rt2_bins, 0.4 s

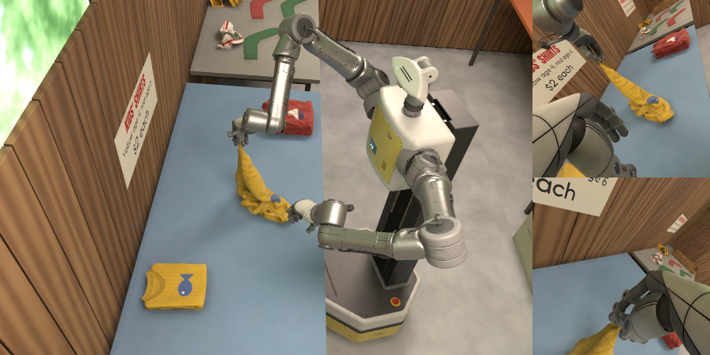R 615 -183 313, 0 0 -100, 13 -99 0, 0, tips 21 62 128, 29 62 137, 5 45 129, -11 52 132. L 470 202 277, 3 -7 -100, -39 92 -7, 40, tips 14 -22 134, 25 -79 135, 7 -79 135, -12 -79 131. Base. Camera 877 1109 1590, -19 -64 -74, -97 23 4

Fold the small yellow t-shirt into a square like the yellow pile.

0 151 104 92 128 128 128 255 128 128 128 128 128 128 128 128 128 128 128 128 130 116 123 130 129 128 155 128 128 128 128 128 128 128 128 128 128 128 128 128 128 128
